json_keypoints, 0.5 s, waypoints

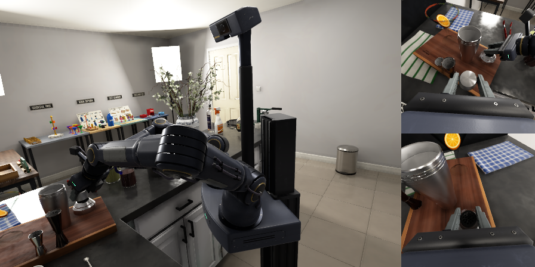R 711 -92 1014, 68 29 -67, 39 -92 0, 35. L 609 95 1118, 58 -40 -71, -56 -83 0, 43. Base. Camera 267 813 1466, -12 -96 -25, -99 14 -8
{"right": {"points": [628.8, -126.8, 1093.9, 700.2, -66.5, 1013.7, 721.6, -117.1, 1013.6]}, "left": {"points": [538.8, 142.7, 1202.9, 591.1, 69.0, 1117.9, 626.6, 121.4, 1117.8]}, "base": [0.0, 0.0, 0.000]}

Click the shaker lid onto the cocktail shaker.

{"right": {"points": [628.4, -126.0, 1093.5, 706.2, -81.4, 1013.0, 714.5, -101.0, 1013.0]}, "left": {"points": [535.6, 173.4, 1230.2, 591.4, 104.4, 1145.1, 620.9, 149.4, 1144.9]}, "base": [-0.1, 0.0, 0.000]}
